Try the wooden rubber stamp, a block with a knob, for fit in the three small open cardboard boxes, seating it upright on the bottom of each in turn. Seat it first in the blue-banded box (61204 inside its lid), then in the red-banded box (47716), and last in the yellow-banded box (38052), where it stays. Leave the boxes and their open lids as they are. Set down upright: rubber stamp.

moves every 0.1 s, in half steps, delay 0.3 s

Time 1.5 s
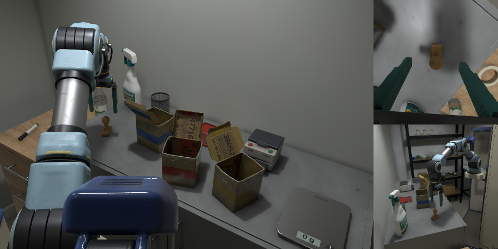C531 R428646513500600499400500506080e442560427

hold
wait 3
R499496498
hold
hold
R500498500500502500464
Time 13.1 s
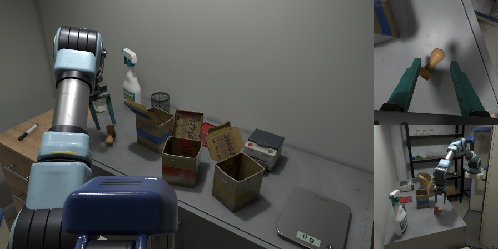C531 R433653496516598486410508457049e445555424

R505520496513530507500
R503512498508516504500
hold
R500498500
hold
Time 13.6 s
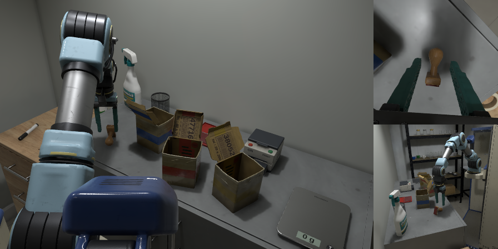C531 R434658494500600499400500496049e450547419

R499500498500498500497
R497510500500498500496
R497522500
R499536498
R500546500
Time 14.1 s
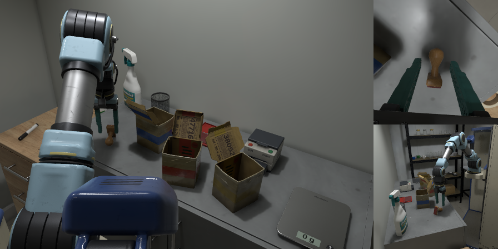C531 R434659495500600500400500496045e450548419

R500542500
R500530500
R502518499
R502510499
hold
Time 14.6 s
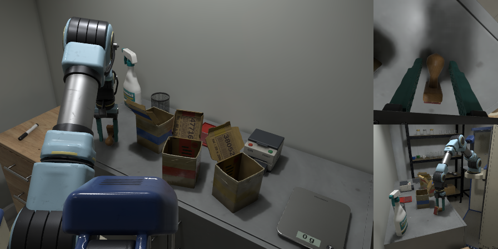C531 R434669495500600500400500496045e449553423

hold
R499500498500500500497
R499500498500500500496
hold
R502498499500500500497
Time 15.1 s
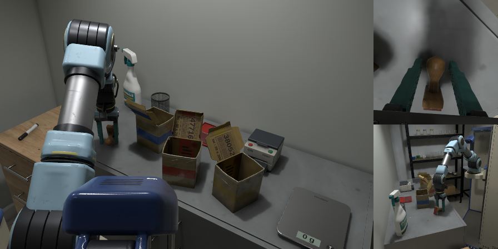C531 R434671495500600500400500496042e449554423

hold
R500498500500500500497
hold
R502498499500500500497
R502498499
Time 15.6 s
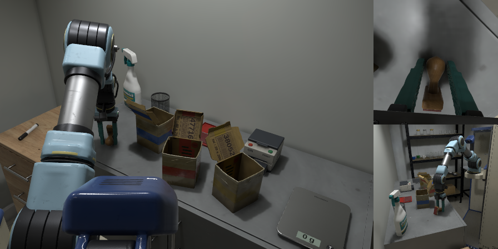C531 R434671495500600500400500496035e449554424

R502498499500500500497
R499498498
hold
R500498500500500500496
R502498499500500500509
R502496499
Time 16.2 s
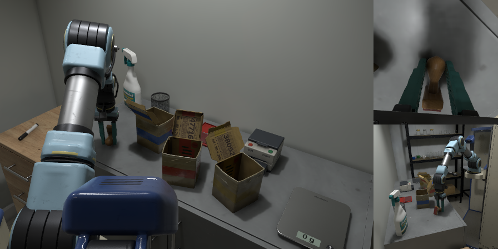C531 R434671495500600500400500496031e449554424

R500488503
R499480506
R500474510500500500509
R500472513
R498472517
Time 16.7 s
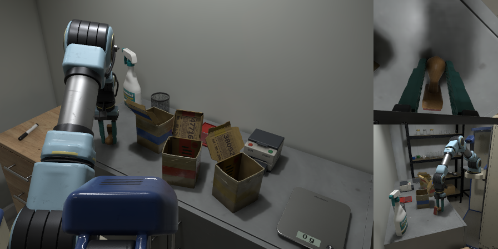C531 R434669495500600500400500496032e449554423

R498474517502500499509
R499476518
R500476523
R500480526
R500482526
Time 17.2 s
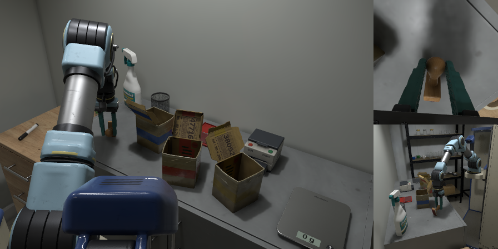C531 R434662500501600500400501496032e449553423

R498486527
R498488527501500502500
R498492530
R499494531
R498496530
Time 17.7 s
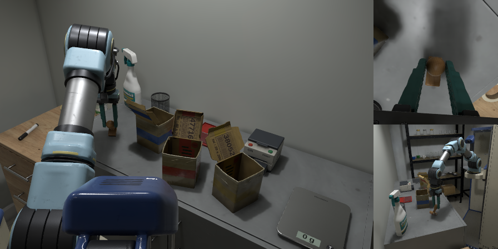C531 R433658507500600500400500496032e448558426

R500498528
R500502528
R500504528
R498506527
R499506521
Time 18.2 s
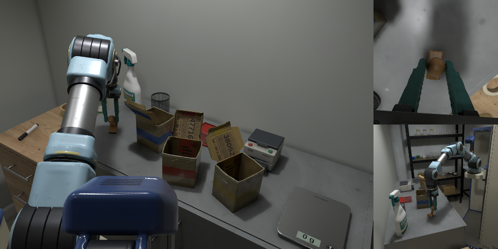C531 R433658515500600500400500496032e448567430

R500504513
R501500504500500500512
hold
hold
hold
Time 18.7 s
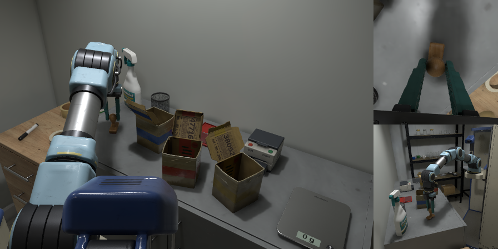C531 R433659520500600500400500496036e446574433

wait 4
R502500499
hold
hold
hold
R500502500
R500506503
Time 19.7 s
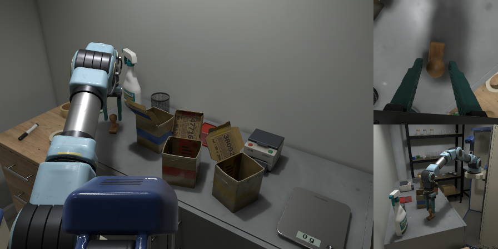C531 R433659520500600500400500496044e447574434

R498510504
R498508504
R500504503
hold
hold
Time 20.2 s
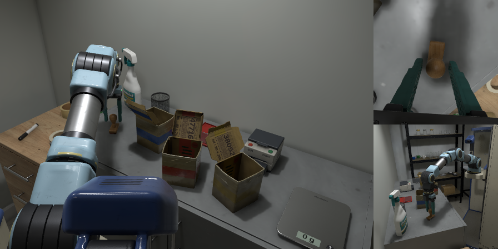C531 R433661521500600500400500496044e446576434

R500498497
hold
hold
R502498499500500500479
hold
hold
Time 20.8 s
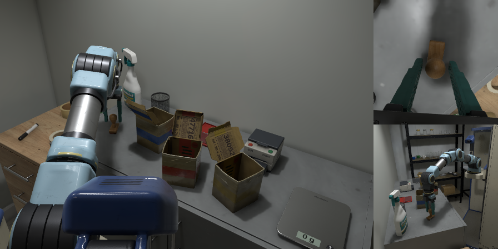C531 R433662521500600500400500496044e446577434

hold
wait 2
R499496498
R499486498500500500490
R502470499500498500500
R512446498500488500500
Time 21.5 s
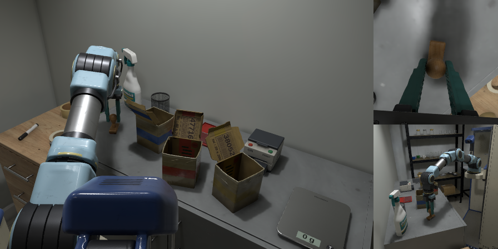C531 R433662521500600500400500496030e446577434

R522424498500474500500
R539412494502458499500
R554412490502446499500
R565416489502438499500
R571422487502436499500
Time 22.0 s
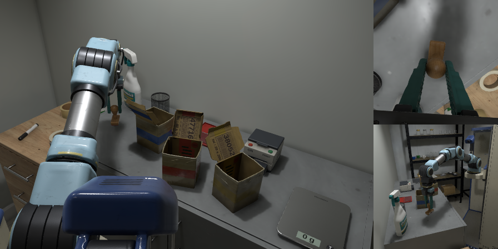C531 R437647521500600501403501477030e449570432

R576432480500440500500
R580442472500446500500
R584460458500460500500
R583476447498476501500e561446454
R577490443497486500500e555452453
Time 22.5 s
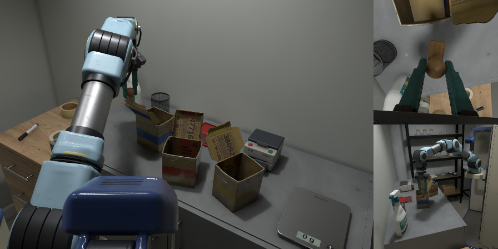C531 R457628516500600502429501430030e462558425

R567496446
R549498458
R533500474
R514500486
R505498496500498500500
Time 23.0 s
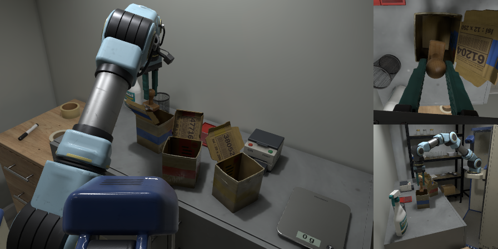C531 R475625503500600501438501421030e474545414

hold
hold
hold
hold
hold
